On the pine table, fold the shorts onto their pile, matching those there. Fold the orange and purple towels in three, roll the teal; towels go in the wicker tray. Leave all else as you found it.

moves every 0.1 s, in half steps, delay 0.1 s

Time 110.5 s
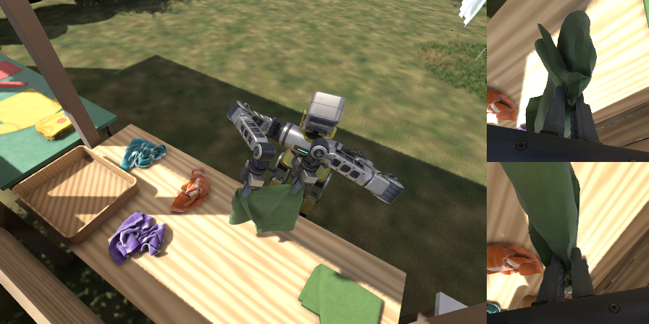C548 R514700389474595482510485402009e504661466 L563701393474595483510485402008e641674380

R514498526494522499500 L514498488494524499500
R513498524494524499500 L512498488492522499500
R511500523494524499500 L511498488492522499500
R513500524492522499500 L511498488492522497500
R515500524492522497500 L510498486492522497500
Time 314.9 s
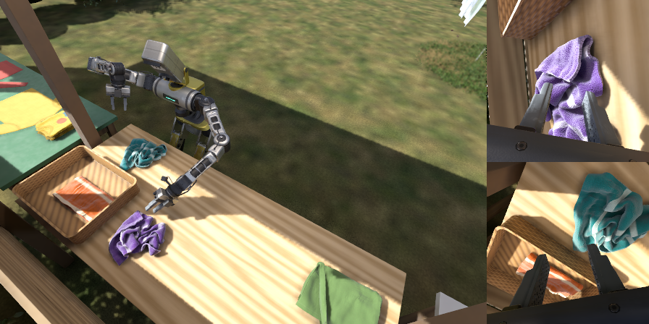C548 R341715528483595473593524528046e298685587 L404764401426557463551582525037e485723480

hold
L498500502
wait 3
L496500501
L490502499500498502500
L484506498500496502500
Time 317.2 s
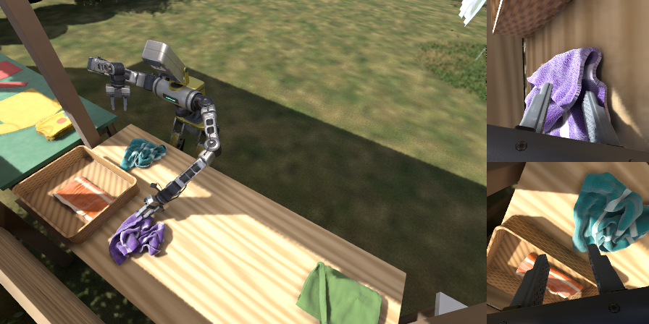C548 R341715528483595473593524528046e298685587 L390774397427553456545585528037e473730478

L478500487
L480500487
L484500488
L489498491
L494500497
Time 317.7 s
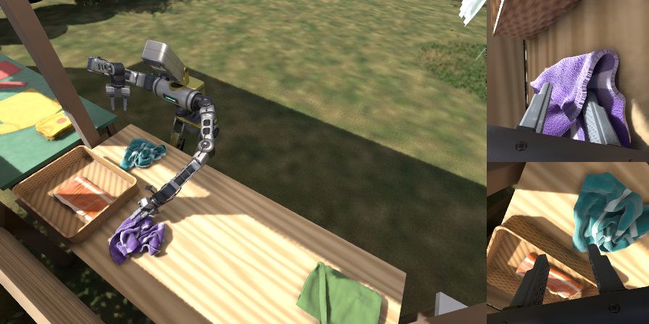C548 R341715528483595473593524528046e298685587 L384775394427553456545585528037e464732477

hold
hold
L500500500500500500495
L502502500
L504504501500500500495
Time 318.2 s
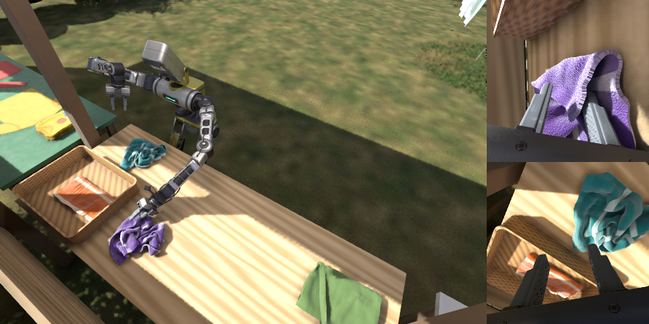C548 R341715528483595473593524528046e298685587 L384775393427553456545585528035e463732477

L506504503500500500495e508494499
L506504503500500500495
L506502503500500500495
L505504503500500500495
L504502501500500500495
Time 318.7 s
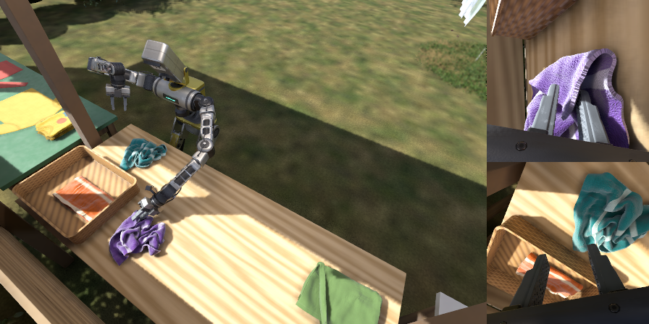C548 R341715528483595473593524528046e298685587 L385776394427553456545585528022e465731477

L502502502500500500495
L500500500500500500495
L500500500500500500495
L498500500500500500497
L500500500500500500497
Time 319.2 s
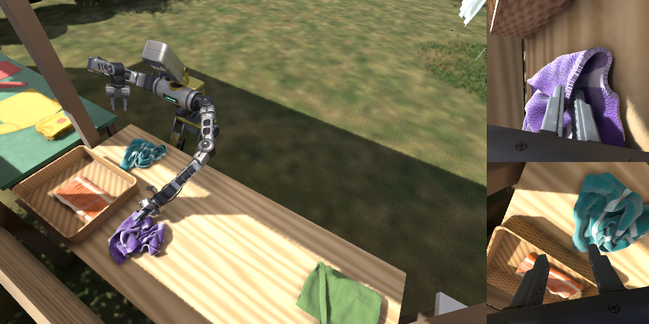C548 R341715528483595473593524528046e298685587 L386776394427553456545585528010e466731477

L500498500
L502496502500500500497
L502496502
L502496502
hold
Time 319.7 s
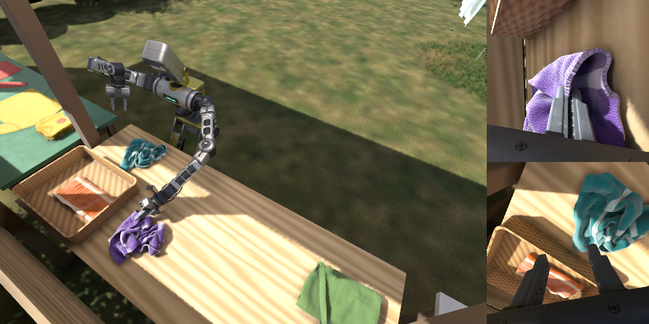C548 R341715528483595473593524528046e298685587 L386775395427553456545585528003e466731477

hold
L502502500500500500505
hold
hold
hold
L502486502497502496500
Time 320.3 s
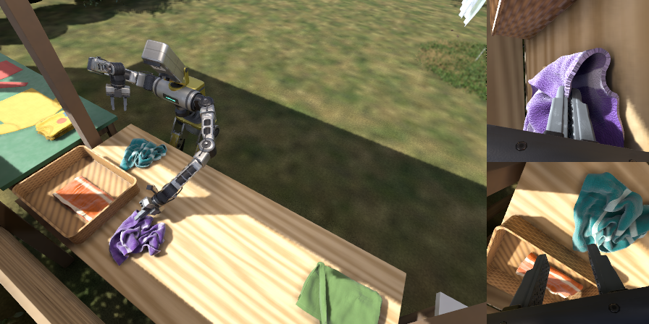C548 R341715528483595473593524528046e298685587 L386775395427553456545585528003e467731477

L505470503495506491500
L509448505490510485500
L511436509487514480500
L516428510487516476500
Re500500500 L516426512485516476500e514440502
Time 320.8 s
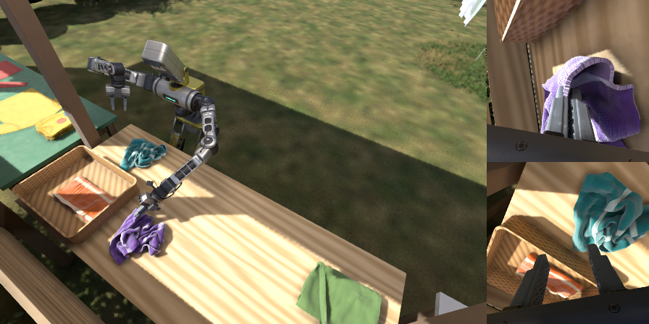C548 R341715528483595473593524528046e298685587 L389764396431558457557580517003e471721476

L518426512485518476500
L518428514485520478500
L518432514483522480500
L518434516483524482500
L521434517483526482500
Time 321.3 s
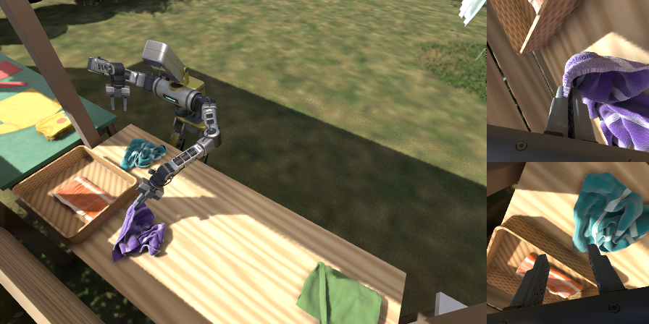C548 R341715528483595473593524528046e298685587 L393746399436565459572569496003e474711477

L523436517483526482500
L523438517484526484500
L523440519486526484500e512468511
L525440519486524484500
L525440521484524484500
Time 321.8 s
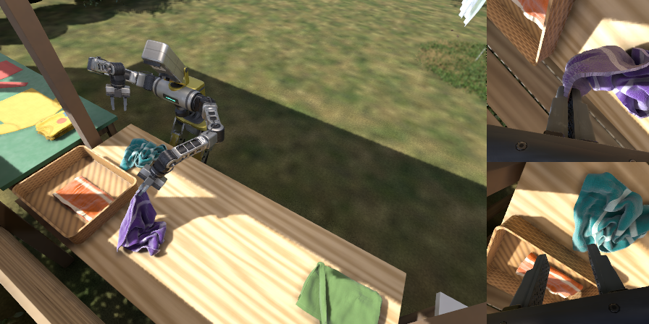C548 R341715528483595473593524528046e298685587 L400728404437570465578553466003e478702480

L525442523484526484500
L525442523483526482500
L526442525484526484500
L524440527484526486500
L524440531484528488500
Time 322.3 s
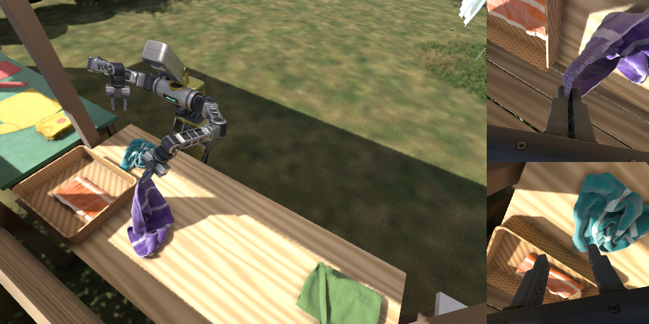C548 R341715528483595473593524528046e298685587 L406712411440573468573535442003e481696482

L525438533485530492500
L525440537485530492500e514476514
L526438539485530492500
L526438543485530492500
L526440543485530494500
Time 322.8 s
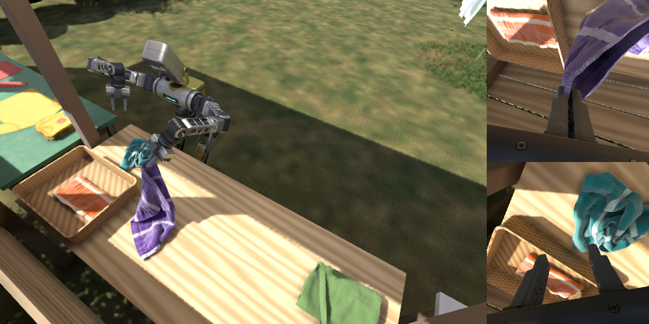C548 R341715528483595473593524528046e298685587 L413695420438574474556519420003e484690485

L526440545485530494500
L527440547485530492500
L527444549485530492500
L525446549487530492500
L527450549485530492500
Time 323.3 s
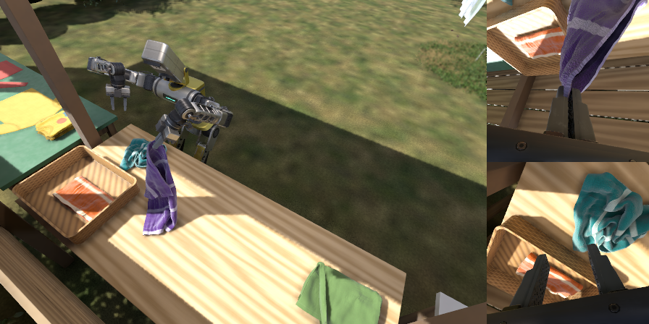C548 R341715528483595473593524528046e298685587 L420681431437575480535505407003e486686488

L527452549485530492500e506476517
L527454549485528494500e511478519
L525456551483530494500
L525458551481530495500
L525458553481530497500
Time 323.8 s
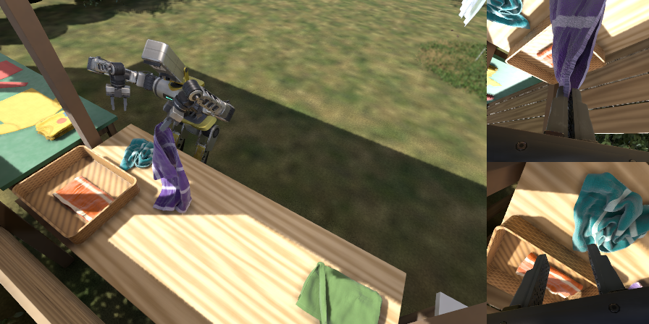C548 R341715528483595473593524528046e298685587 L428667446437576487506487401003e488680493

L524460555483528496500
L524462557483528496500
L522464560483530494500
L522466560481530495500e511482521
L523466561481528497500e519476532
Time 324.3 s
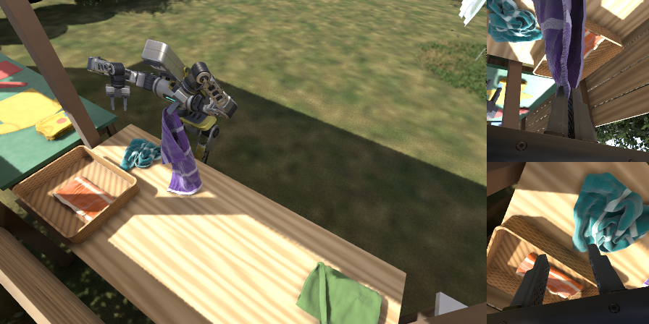C548 R341715528483595473593524528046e298685587 L434658459437577490482473405003e490678495

L525468563483528496500e524470543
L522470560483528496500e522468545
L518474554485526496500e520472544
L512482543490520497500e517478536
L510488531492514497500e512486527
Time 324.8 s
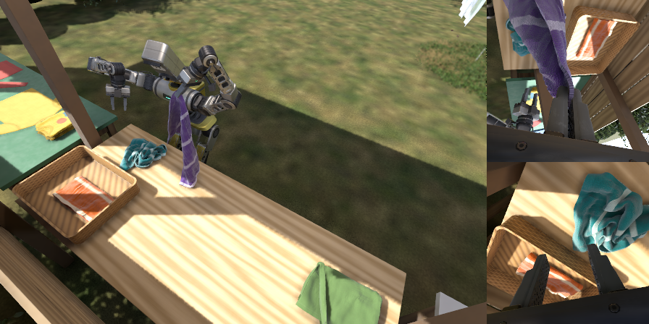C548 R341715528483595473593524528046e298685587 L440649476438578494456459420003e497669508

L506494515e506494515
hold
hold
hold
hold
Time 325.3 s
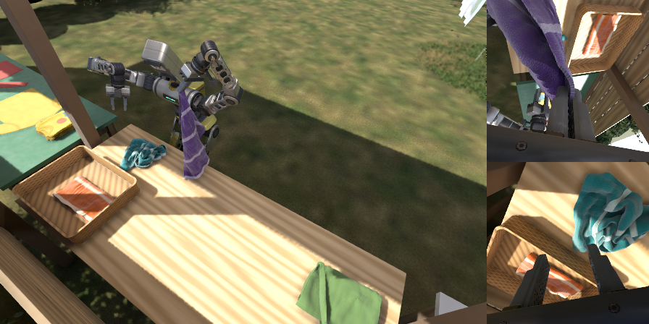C548 R341715528483595473593524528046e298685587 L441648479438578495453458423003e497668509

hold
hold
R500498500 L500496500
R500488500e500488500 L500486500e500488500
R502472500e500472500 L500472500e502474500
